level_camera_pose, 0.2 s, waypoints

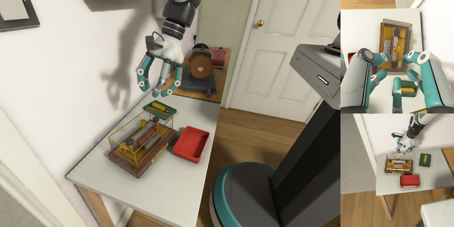R -44 220 430, -32 92 -21, -21 15 97, 46, tips 0 -34 146, 29 -9 146, 17 24 146, -17 24 146, -29 -9 146. Camera 443, 1 59 81, 100 -2 0
R489555357468592479479515597046t500500500i500500500m500500500r500500500l500500500

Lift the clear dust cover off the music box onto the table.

R485555353463591481481513597037t500500501i499500500m500499500r500499500l501500500
